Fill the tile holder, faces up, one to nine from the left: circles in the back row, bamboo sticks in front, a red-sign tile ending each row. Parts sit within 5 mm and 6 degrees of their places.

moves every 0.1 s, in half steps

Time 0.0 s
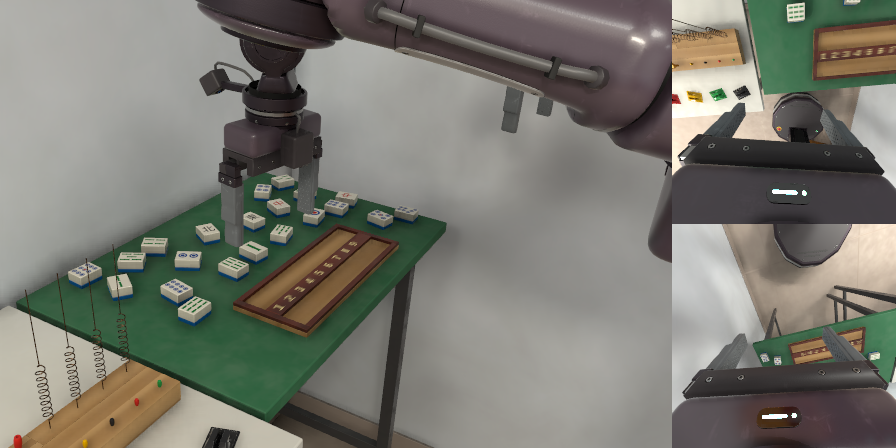C526 R573572486500600500437500422110e644475492 L485590426500600500563500578110e491510354

R501498499 L501498499500500500460
L506492506500510500460
L510484515500524500460e508474521
L518474531501542501500e518446536
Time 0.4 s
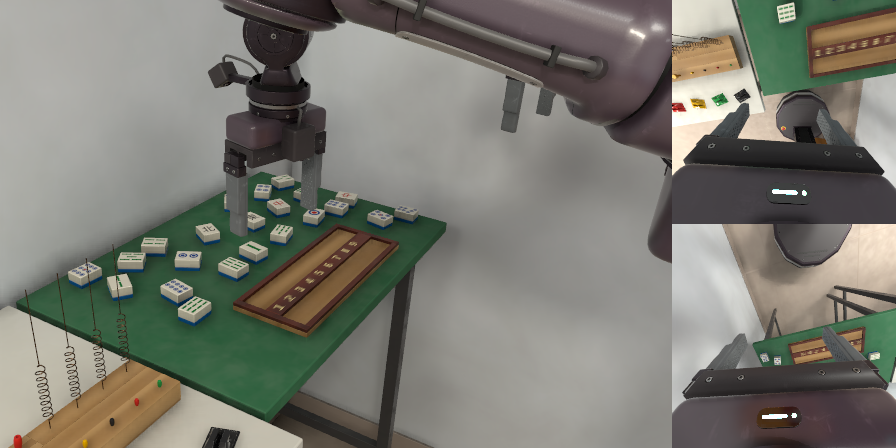C526 R573572486500600500437500422110e644474492 L486588429500600500572500569092e492507356

L525462543501562501460e529426547
R504500498 L528456546500570500468e538424553
L525458543500568500500e535444550
L521466536500554500500e525468540
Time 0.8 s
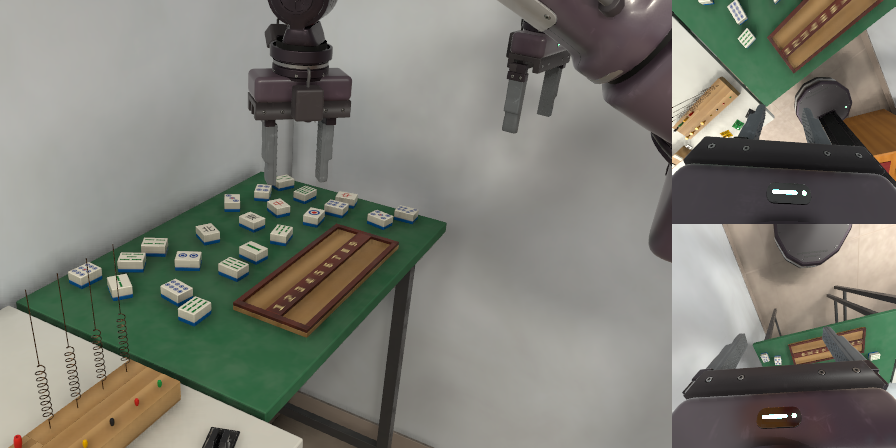C526 R573572486500600500437500422110e644475492 L491579439500600500597500525052e499492366

L515476525500538500500
L507486513500522500500
hold
hold
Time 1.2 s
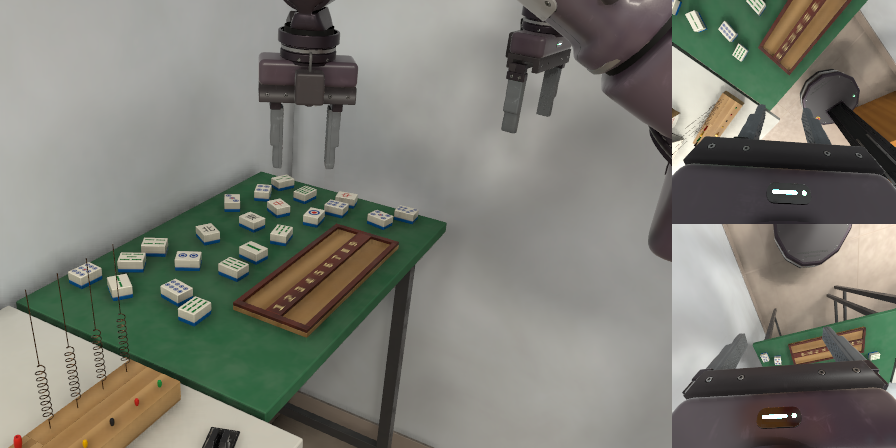C526 R573572486500600500437500422110e644474492 L493577442500600500599500511052e501490369

hold
hold
hold
L503498494
hold
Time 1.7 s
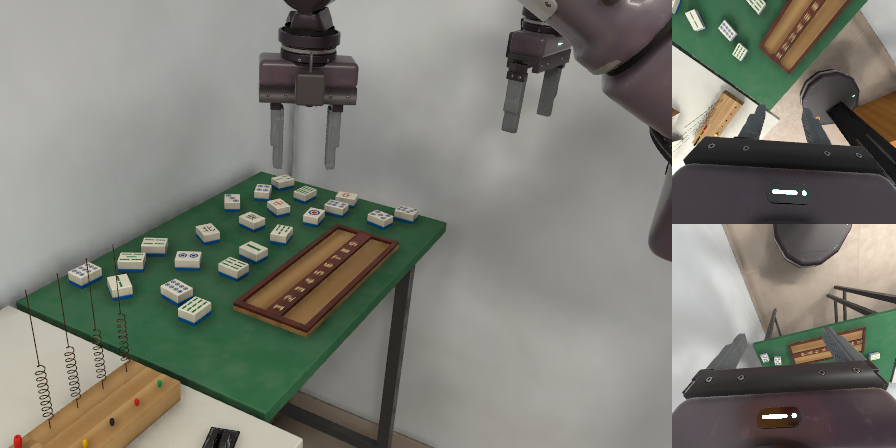C526 R573572486500600500437500422110e644474492 L493577442500600500599500511052e501490369

hold
L501498499500502500500
B503501502
B510503507
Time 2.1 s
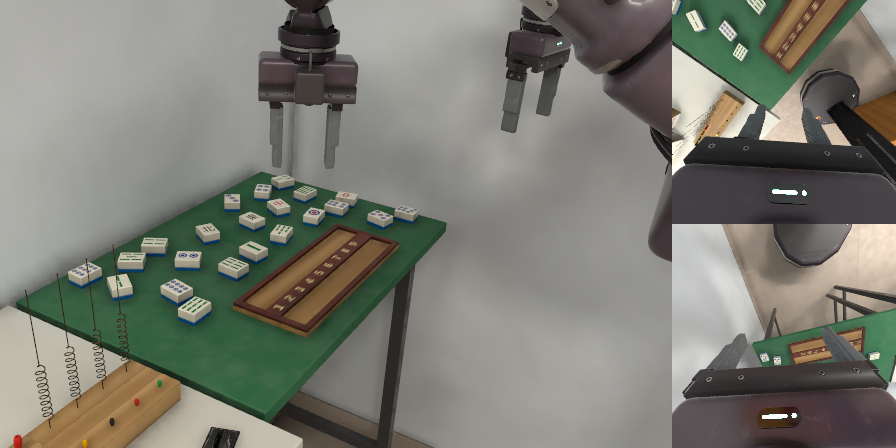C526 R572572486500600500438500422110e643474492 L492576441500600500599500511052e501489369

B520505513
L494504497 B529508518
B536511523
B540512526
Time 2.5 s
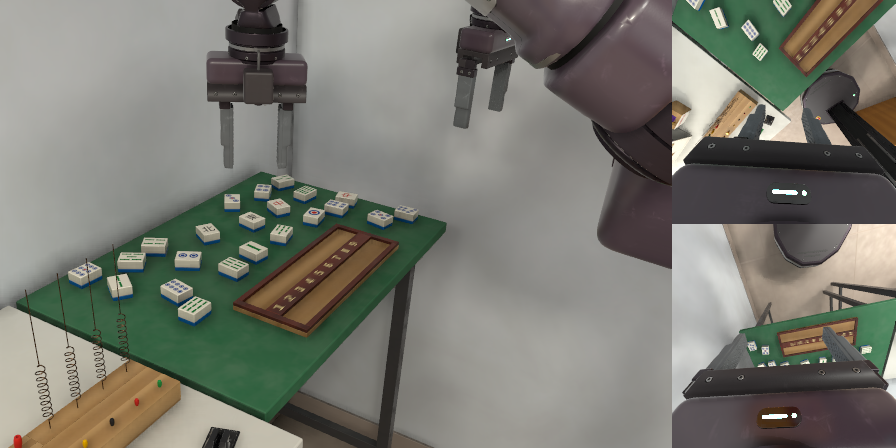C526 R552572489500600500442500418110e625474499 L475577440500600500599500517052e490490368

B542513528
B541513528
B538511526
B533509522
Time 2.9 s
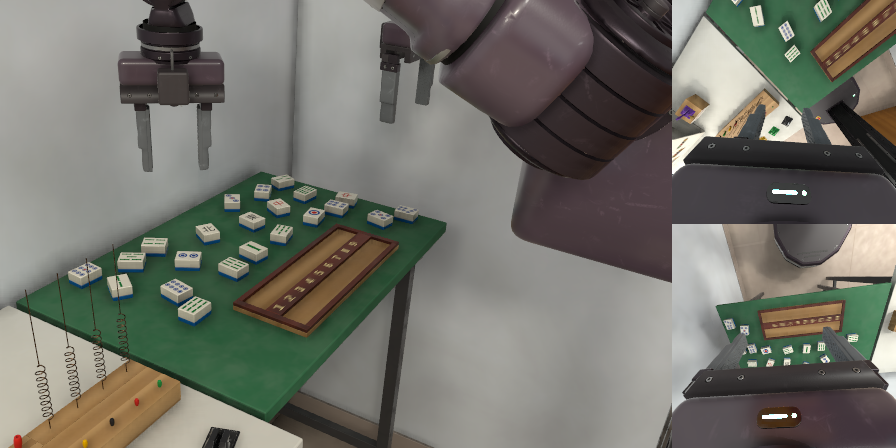C526 R526572490501600500449500414110e598474506 L453577434500600500597500525052e474489364

B527508517
B518505511
B508502505
hold
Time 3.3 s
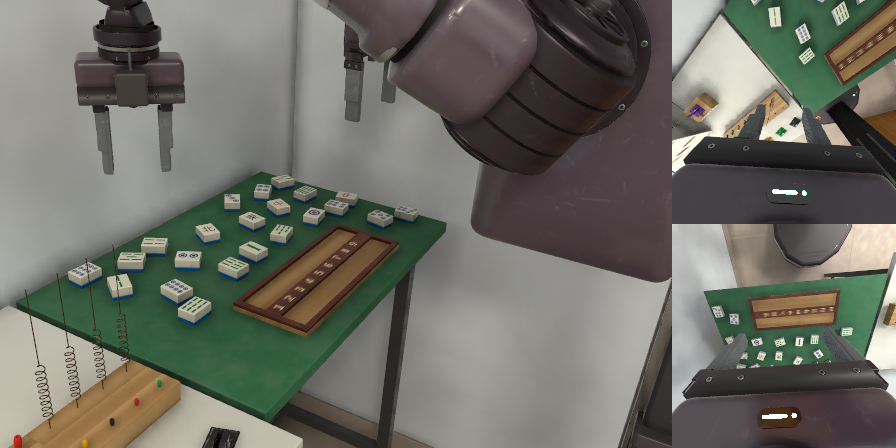C526 R516572490501600500452500412110e586474509 L445577432500600500596500528052e467489362

hold
hold
hold
hold
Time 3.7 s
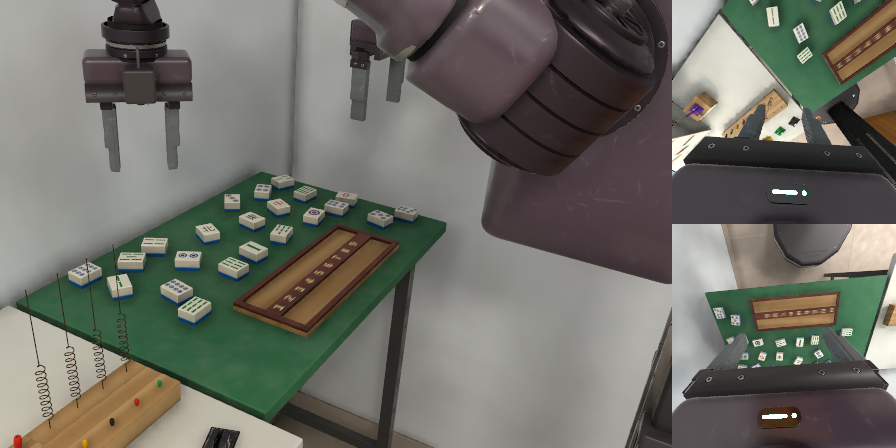C526 R517572490500600500452500412110e586474509 L446577432500600500596500528052e467489362

hold
hold
hold
hold
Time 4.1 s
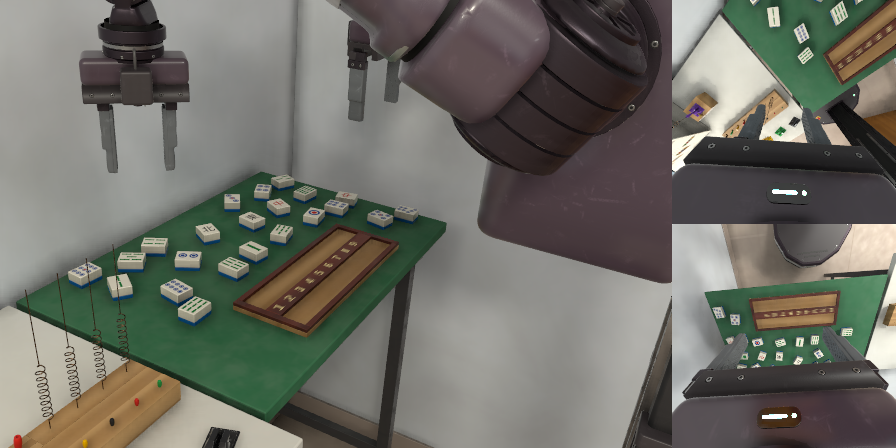C526 R517572490500600500452500412110e586474509 L446577432500600500596500528052e467489362

hold
R500498500
R501498504
R501494512500498503500
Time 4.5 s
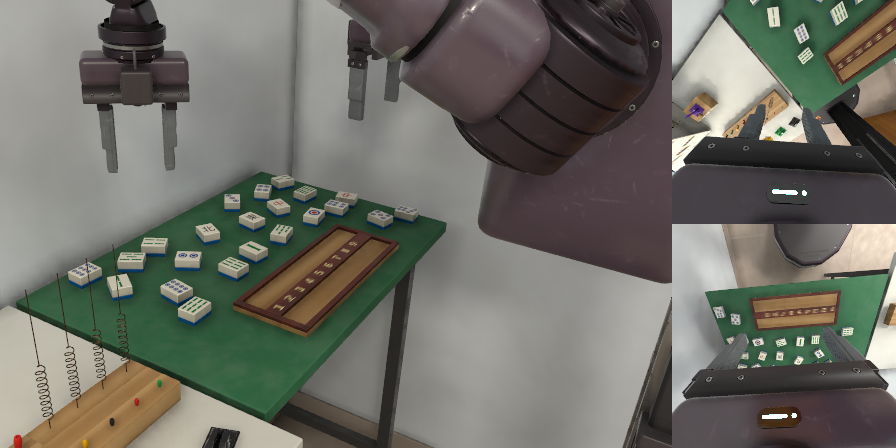C526 R517572491500600500452500412110e586474509 L446577432500600500596500528052e467489362

R501490519501496504500
R504488526500496507500
R506488532500494507500
R507486540500492507500e528504502
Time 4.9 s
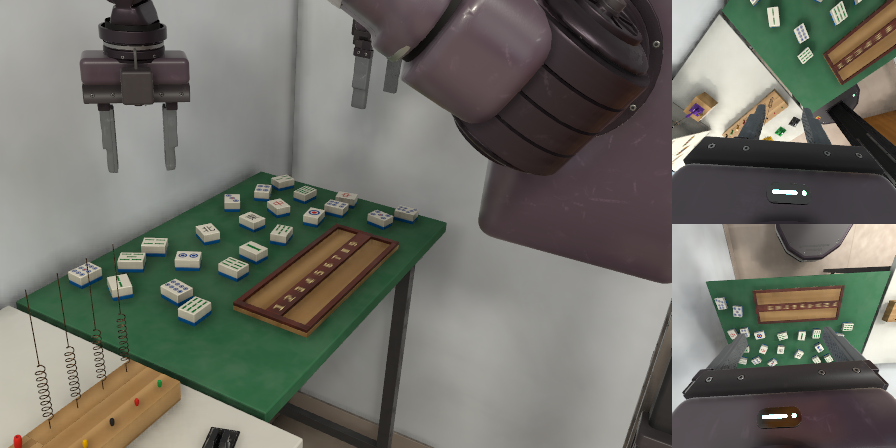C526 R518570498495600499456497410110e592476510 L446577432500600500596500528052e467489362

R506484545500492510500e533506501
R508484548498490511500e541514505
R514486549498488511500e542520506
R516486553499486513500e545524507
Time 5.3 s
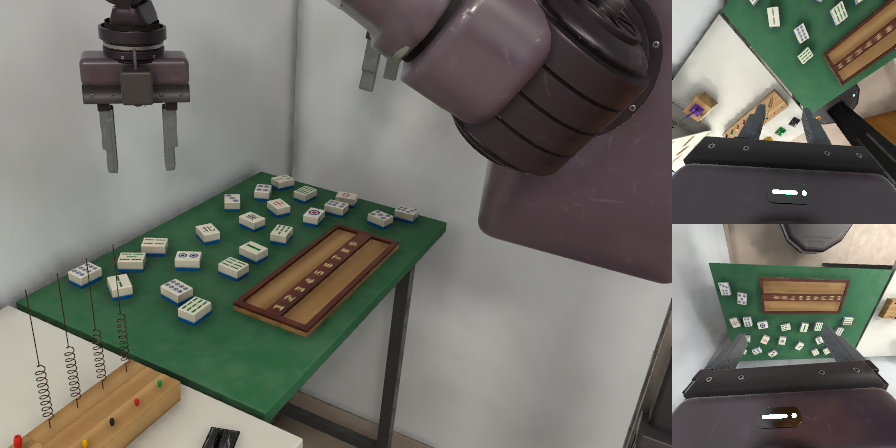C526 R519567508488599497463493407110e602480511 L446577432500600500596500528052e467490362

R518490551501484514500e548528507
R521496549499482516500
R520500545499478516500
R518508541500474517500
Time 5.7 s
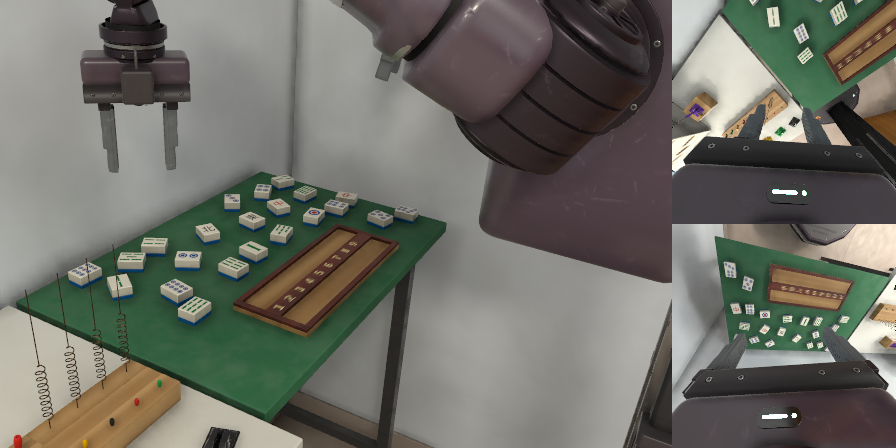C526 R523566520475596492481487403110e614488513 L446577432500600500596500528052e467489362

R516516535500470517500
R513522525499466518500e529560513
R506528515500464520500e525570517
R498536507501460522500e517572517
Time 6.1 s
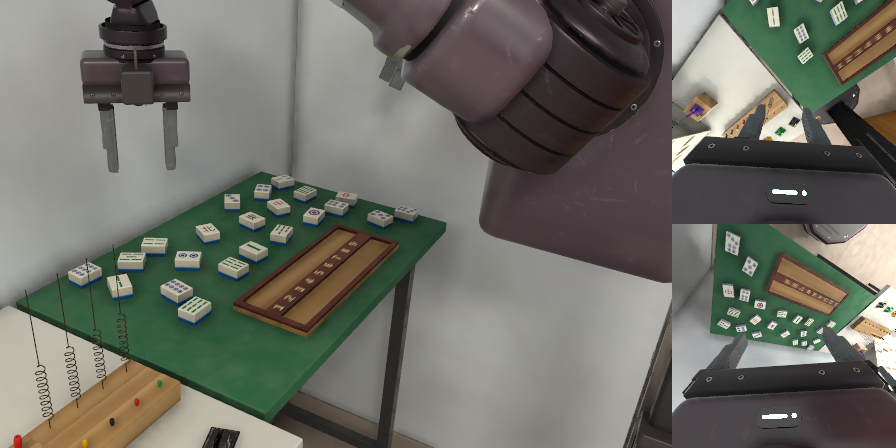C526 R525571526465592484506485401110e622503516 L446577432500600500596500528052e467490362

R492540496504454522500e506576518
R483544483505450524500e494580519
R472544471505446524500e479578523
R462544461508442524500e468578524
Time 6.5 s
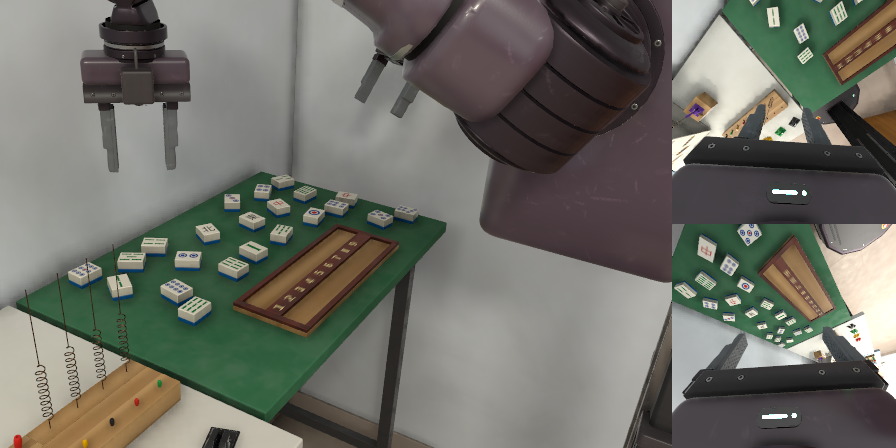C526 R519582522457585469550494414110e622518520 L446577432500600500596500528052e467489362

R455544451510438527500e458576524 Le500502507
R449540443513434528500e448570521
R444532437517432530500e435558523
R444530434518430529500e425546520
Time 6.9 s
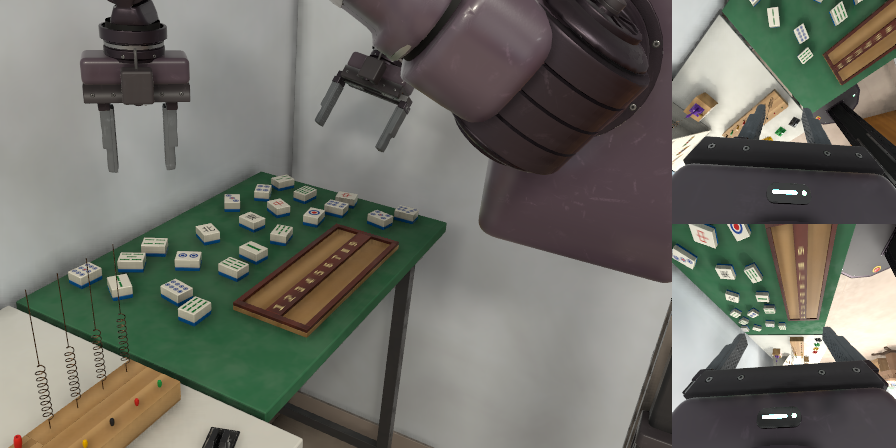C526 R508591510459579455585516450110e611533524 L446577432500600500596500528052e467489362

R446526430520428527500e419534517
R449522431523426528500e415520515
R452520434526426528500e417506511
R456516440527428527500e414498508
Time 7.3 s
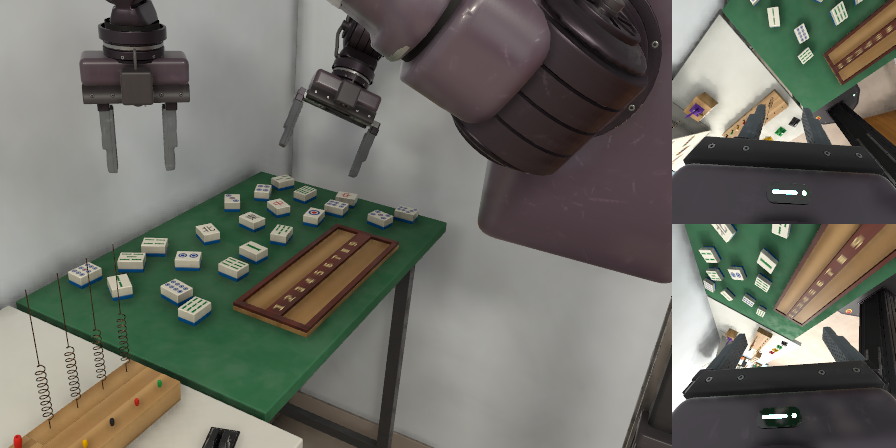C526 R496597496470580449592539508110e594537527 L446577432500600500596500528052e467490362

R464512447528428524500e415492503
R470512455528428522500e414484498
R474510464530430520500e418472496
R478508477530432518500e424466491
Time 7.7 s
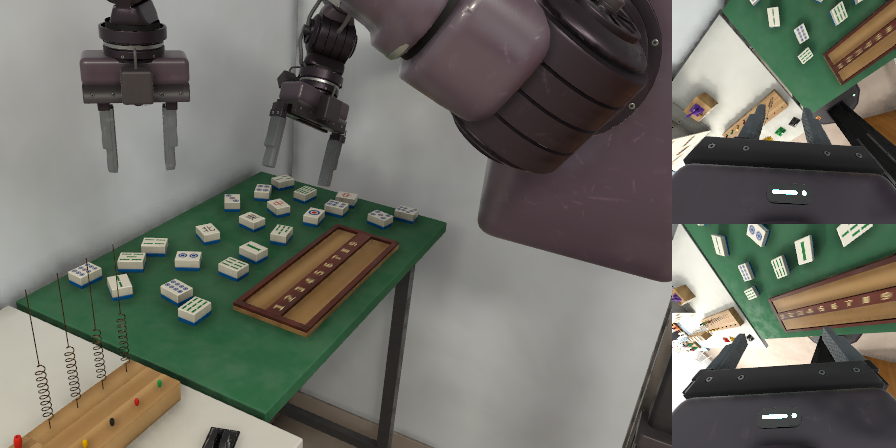C526 R489600487484587454564545562110e576533527 L446577432500600500596500528052e467489362

R481504487531436515500e427460489
R485502496529438513500e435456488
R486498505530442510500e442454485
R487496512529448509500e450452482
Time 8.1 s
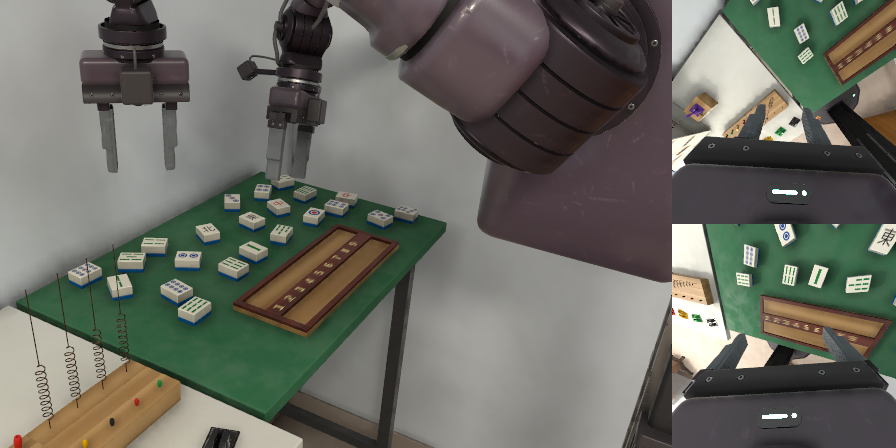C526 R485600487493595470524531592110e563523524 L446577432500600500596500528052e467489362

R489494518526452506500e452456478
R492490523525456504500e459458478
R493490525524460502500e465464479
R493488525523466501500e471468481
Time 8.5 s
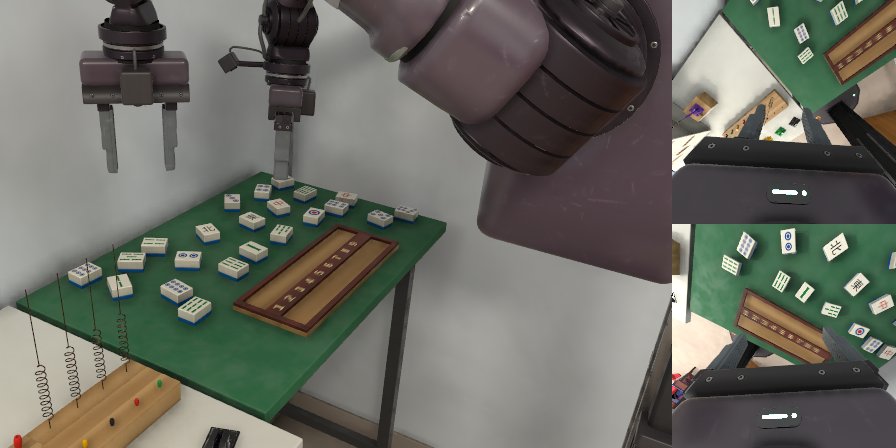C526 R483599493498599487491513599110e555514520 L446577432500600500596500528052e467489362

R495486524520472500500e474472482
R497488520514478499500e481474484
R497490517512482499500e482482486
R498490514510486500500e483486487
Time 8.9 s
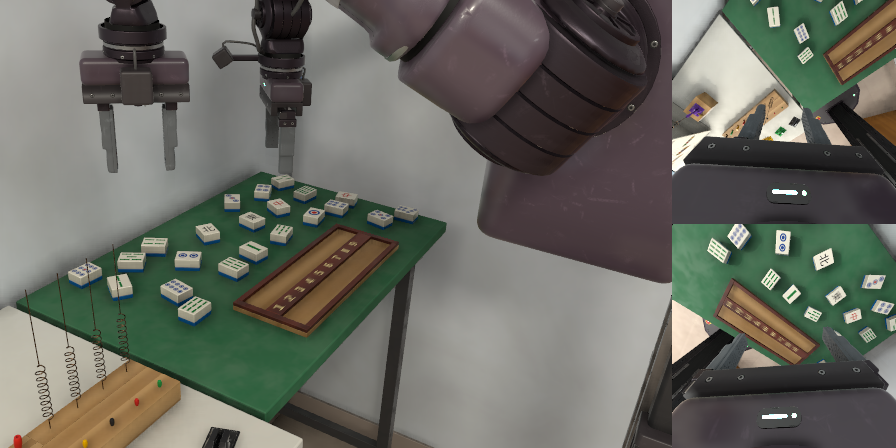C526 R482596498500600498474502597110e551508517 L446577432500600500596500528052e467489362

R499492508507492500500
R501496502
hold
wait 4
R502498496
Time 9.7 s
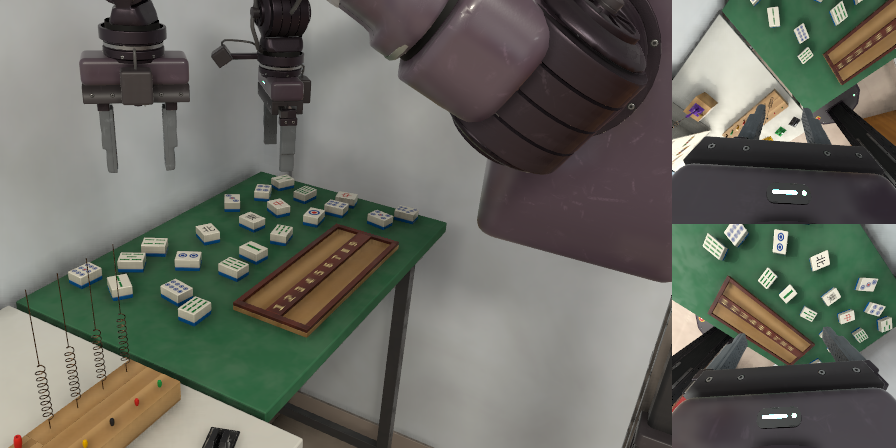C526 R481596499500600500472500596110e551507517 L446577432500600500596500528052e467489362

hold
R503498498
hold
hold
hold
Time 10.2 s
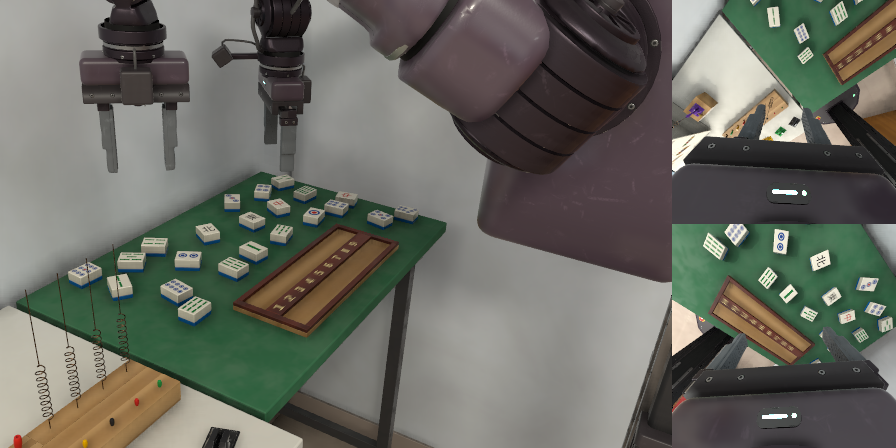C526 R482596498500600500472500596110e551507517 L446577432500600500596500528052e467489362

B506498495
B515494487
R500500503 B525490478
B532487471
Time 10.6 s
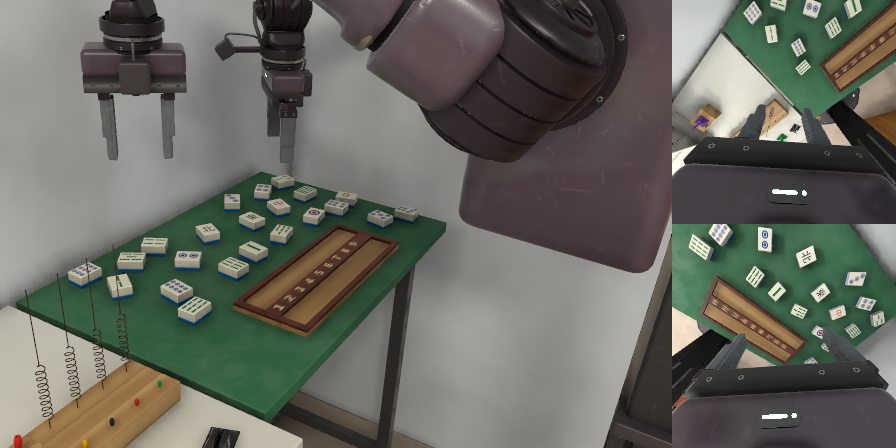C526 R482595506500600501476499597110e551507522 L444576441500600500597500524052e462489371

B536486467
B537485467
B534486470
B528488474
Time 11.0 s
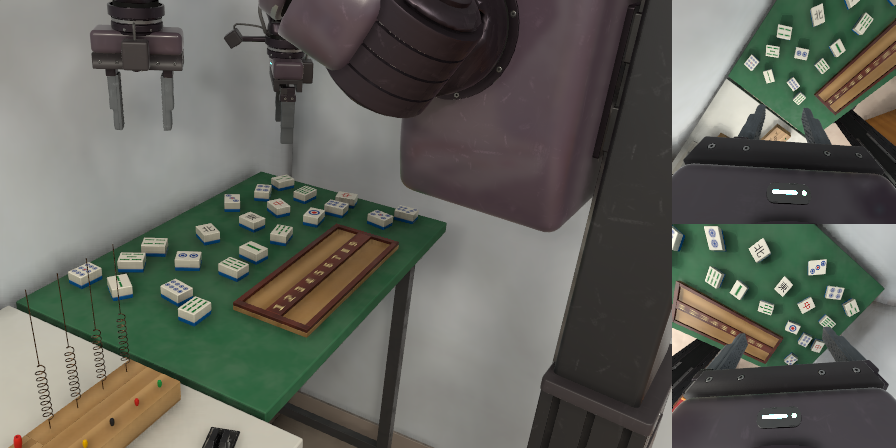C526 R482596532500600500487500599110e553507538 L437577472500600499599500513052e449489396

B520492481
B511496490
hold
hold
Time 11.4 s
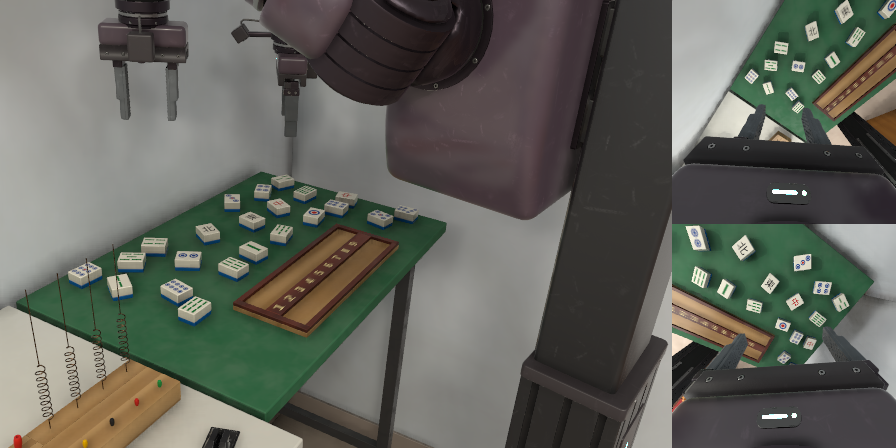C526 R483595537500600500489500599110e555506544 L437577479500600500599500511052e445489405

hold
hold
hold
hold
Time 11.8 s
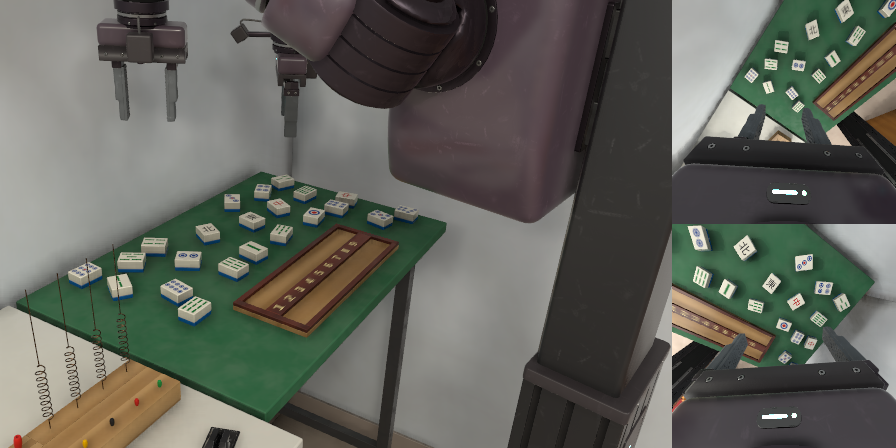C526 R483595537500600500489500599110e555507543 L437577478500600500599500511052e445489405

hold
hold
hold
R503504497 L503504497
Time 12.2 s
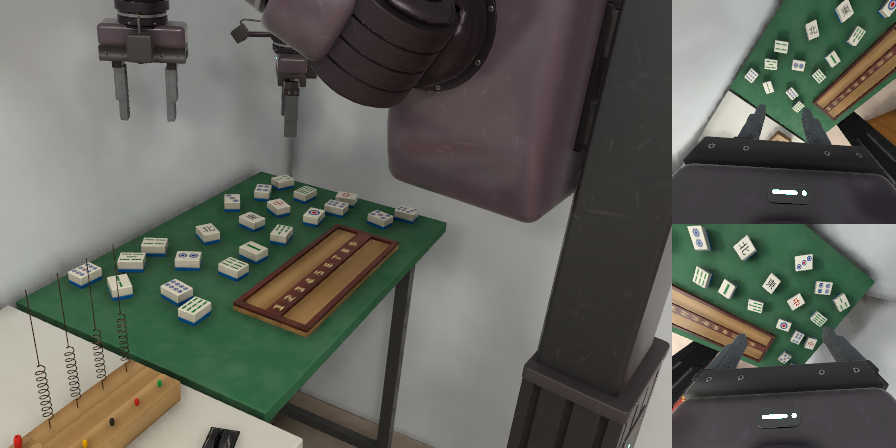C526 R483595537500600500489500599110e555507543 L437577478500600500599500511052e445489405

R501518499e493520499 L501518499e500522508
R500532500e493536499 L501532499e502536507
R501534499e494538497 L501534499e502538507
R500520497e494526497 L501520499e502526507
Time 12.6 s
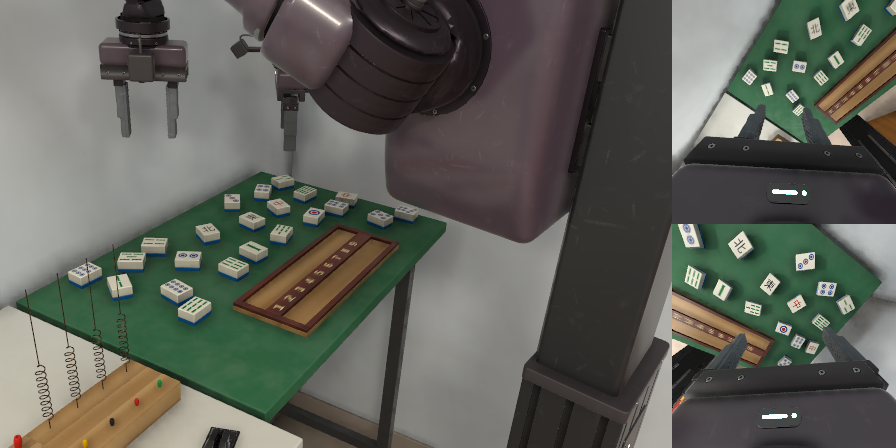C526 R483602537500600500489500599110e555513543 L437584478500600500599500511052e445495406

hold
R503498497
hold
hold
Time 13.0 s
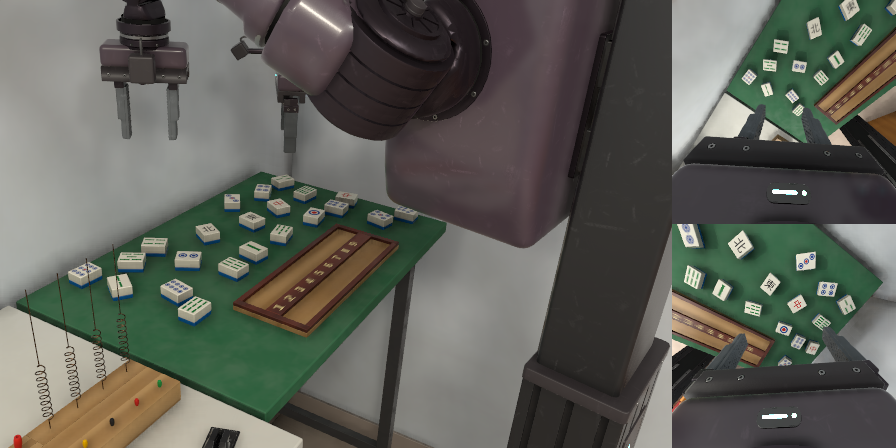C526 R483602537500600500489500599110e555514543 L437584478500600500599500511052e445496405

hold
R510520498500508500460e496502499
R524544498500518500460e503508503
R537572496500530500460e512530511
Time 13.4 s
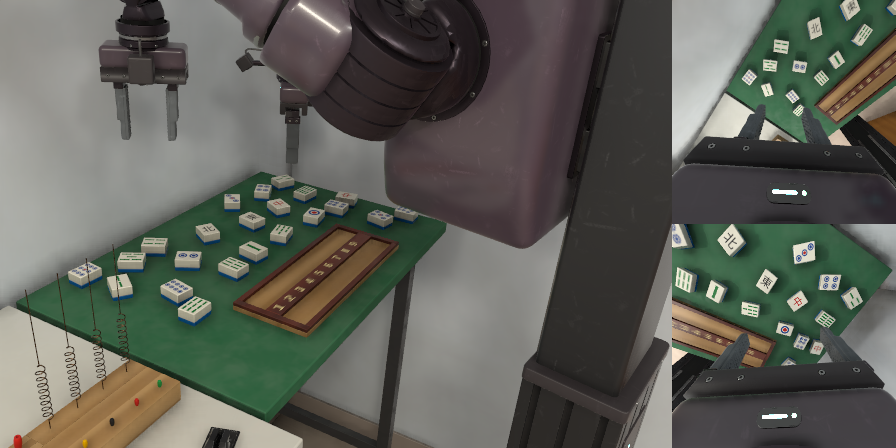C526 R486609537500600500499500600096e556514544 L437584478500600500599500511052e445496406

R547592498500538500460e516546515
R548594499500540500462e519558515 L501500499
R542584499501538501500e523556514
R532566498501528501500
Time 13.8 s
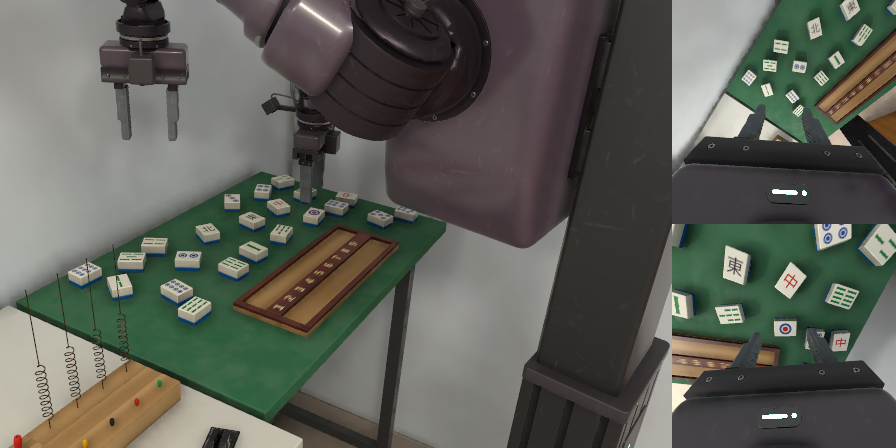C526 R495628537500600500526500597066e561525547 L437584478500600500599500511052e445496406

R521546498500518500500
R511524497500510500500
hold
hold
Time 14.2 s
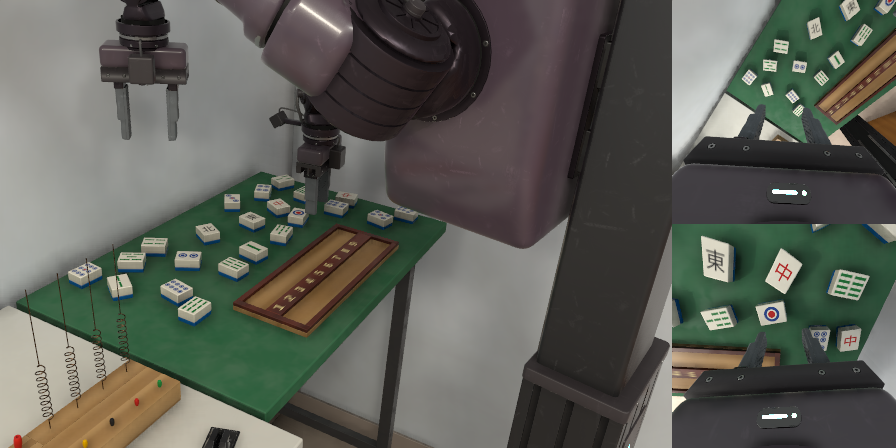C526 R498635537500600500534500594050e562529548 L437584478500600500599500511052e445496406

hold
hold
R501498499
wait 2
R482492496500494500500
R463490495500490500500
R460496495500490500500
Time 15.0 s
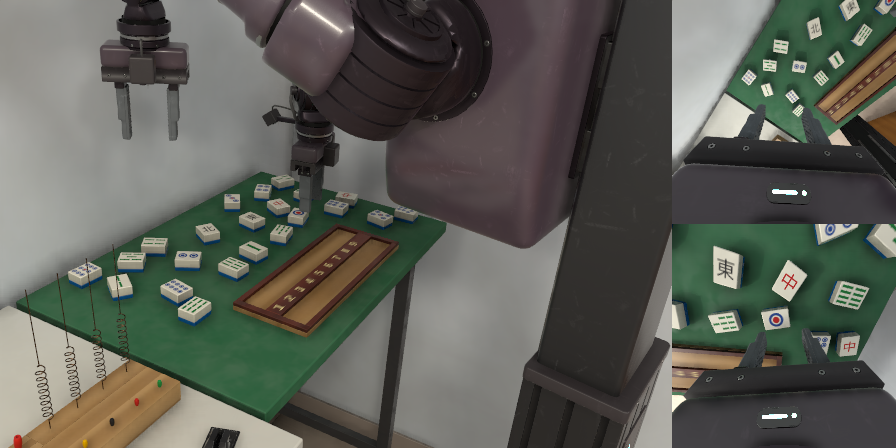C526 R494633537500600500530500595050e558529547 L437584478500600500599500511052e445496406

R469506495500492500500
R484504496
R497500497
hold
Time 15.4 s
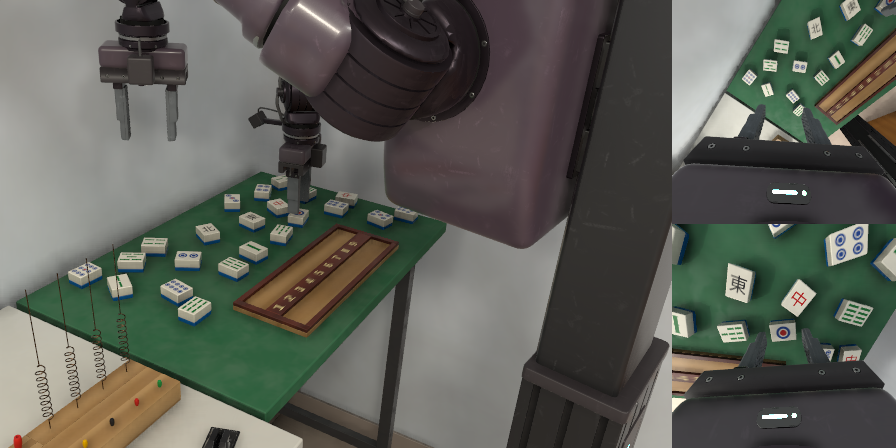C526 R489634536501600500527500596050e554529545 L437584478500600500599500511052e445496405

hold
hold
hold
hold
hold
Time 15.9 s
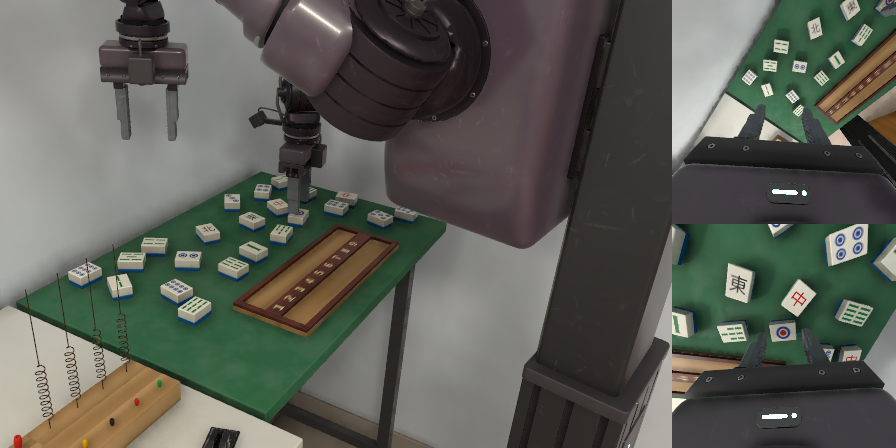C526 R490634536500600500527500596050e554530545 L437584478500600500599500511052e445496406

R503506497500498500500
R504514496
R504520496
R503522497
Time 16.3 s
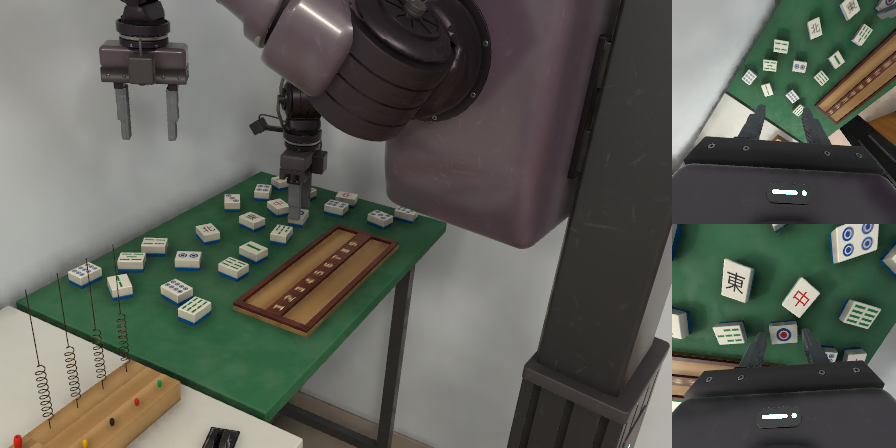C526 R490638536501600500526500597050e554531545 L437584478500600500599500511052e445496406

R501518499
R501510499
R503504497
hold
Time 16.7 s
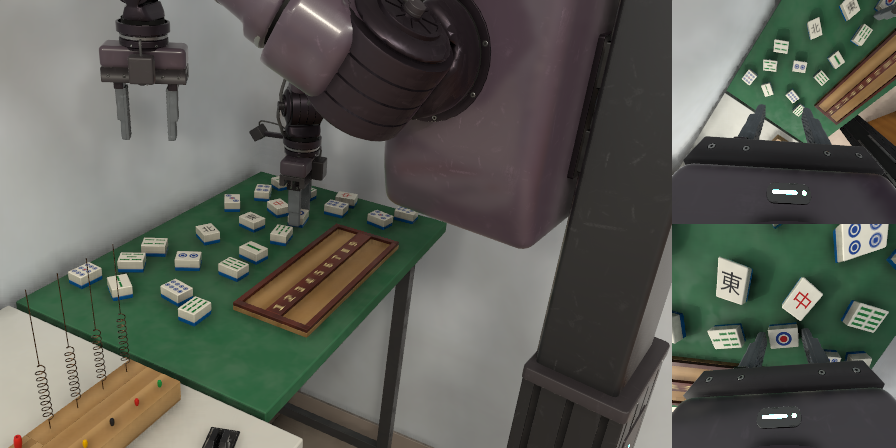C526 R490640536500600500526500597050e553533545 L437584478500600500599500511052e445496406

hold
hold
hold
R501498499500500500479
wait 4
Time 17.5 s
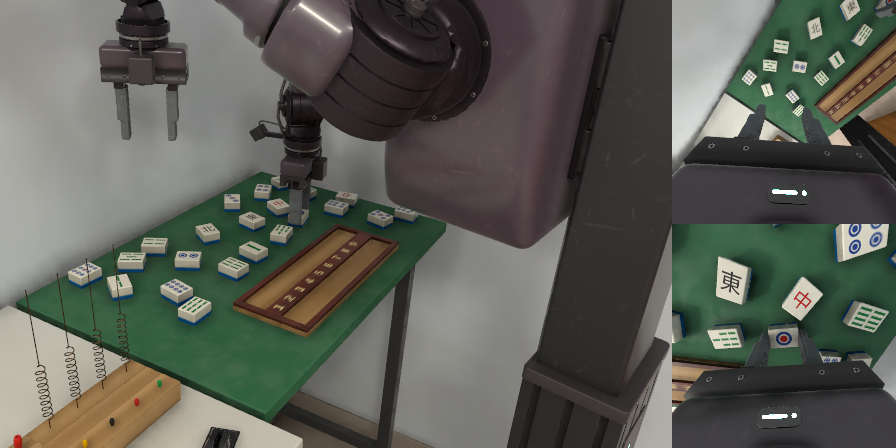C526 R490640536500600500526500597039e553533545 L437584478500600500599500511052e445496406

hold
R501484499 L503506500
R501458499 L506518503
R500446486500508500500 L509534505500502500500
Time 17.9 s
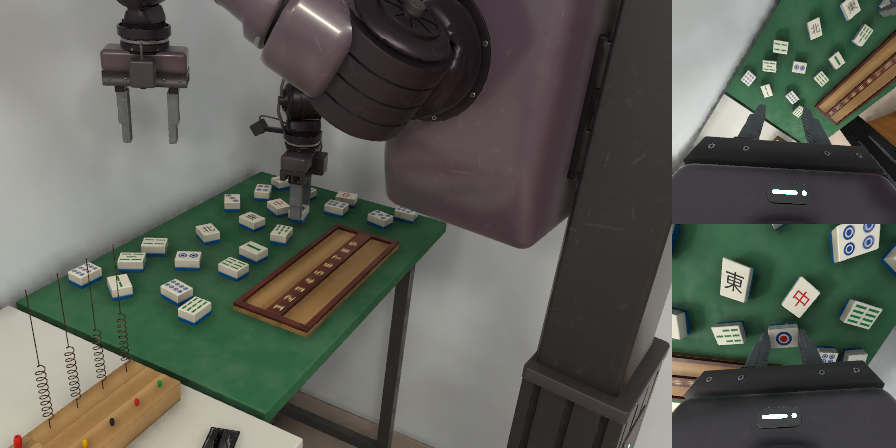C526 R490636536500600500526500597039e554531546 L437586479500600500599500511052e445497406

R495450465500522500500 L511548508
R490466438500542500500 L512560511
R485484411500562500500e467508488 L513566512500502500500
R485496391500576500500e454518481 L514568514
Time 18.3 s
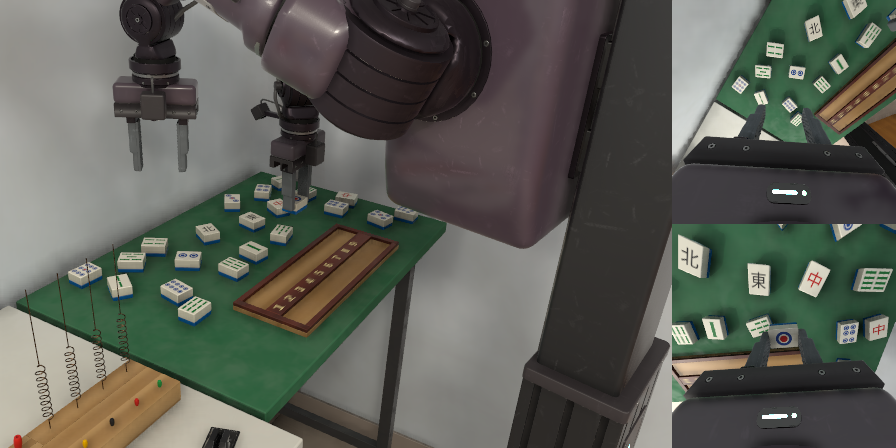C526 R488629523500600500555500584039e552529545 L440599482500600499600500509052e444504411

R483498382500582500500e442528477 L514568514501502501500
R482500377500584500500e434524467 L514570514
R483498376500586500500e427508458 L514568514500502500500e502526521
R483498376500588500500e421494449 L514566514501504499500e505540535
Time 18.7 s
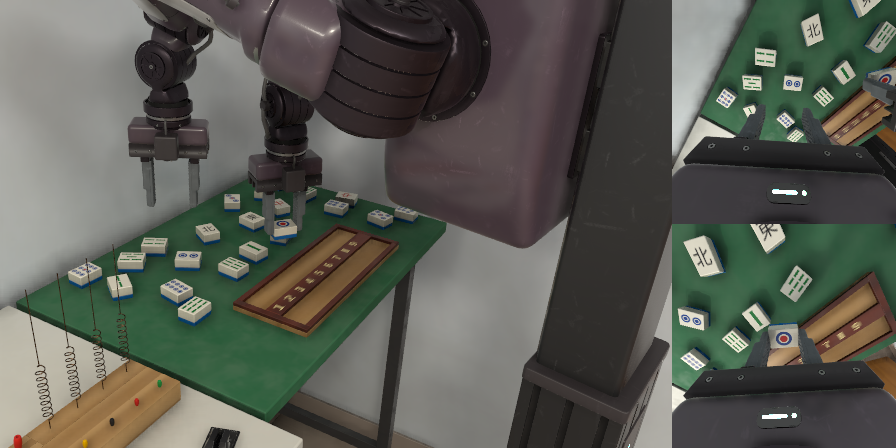C526 R484629497500600500594500534039e539533538 L443615485500600500600500508052e444511418

R483498379499588499500e422496442 L516568515e505550535
R483502384499582499500e429504438 L514564514e508544532
R484508396500576500500e435506435 L513554512501502501500
R490512415499562501500e452502446 L513544510
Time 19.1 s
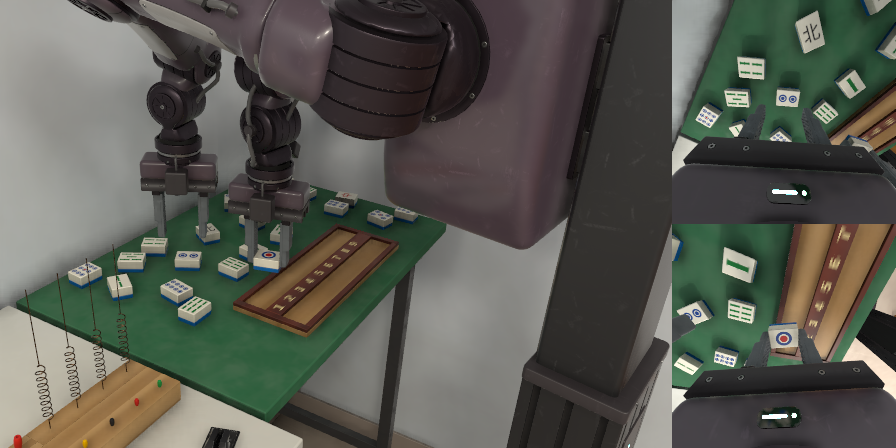C526 R480629474501600500598499479039e522533524 L445628488501600500600499506052e445521424

R495508442499544501500 L509534505
R499504466500524500500 L506520506
R501502487500510500500 L504508501
hold
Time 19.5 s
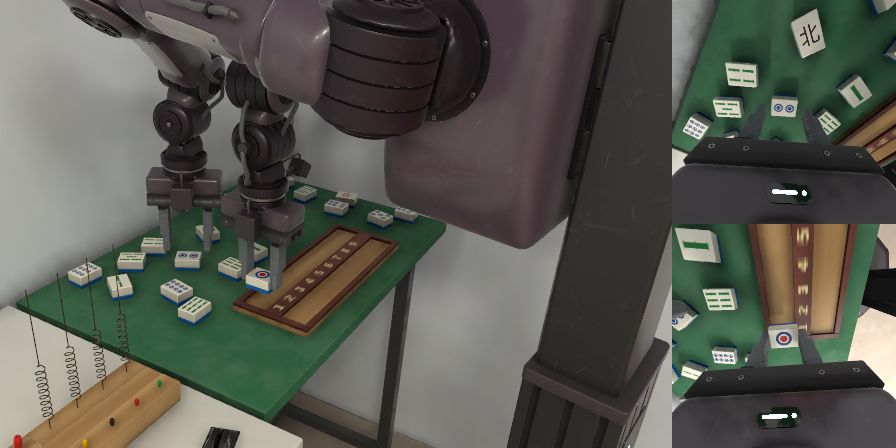C526 R479631463500600500588500452039e518535518 L446634490500600500600500505052e446524427

hold
hold
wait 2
L503498500
R503498503
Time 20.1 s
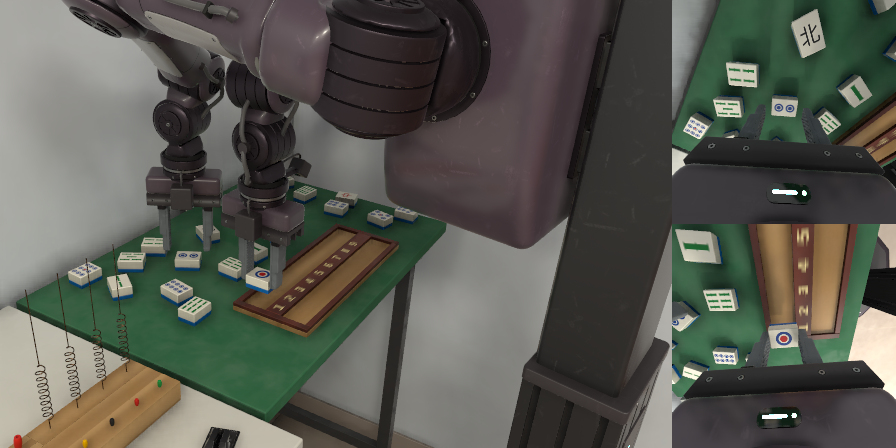C526 R479631463500600500588500452039e518535518 L446634490500600500600500505052e445524426

L503498500
L503498500
hold
R501500499
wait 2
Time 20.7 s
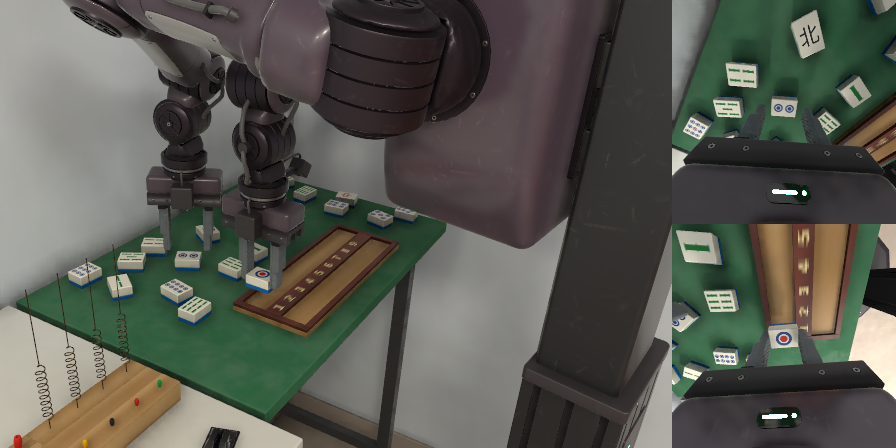C526 R479632463500600500588500452039e518535518 L447634490500600500600500506052e446524427

hold
R500498494 L501508499
R497498492 L500518500
R498504493 L501522499
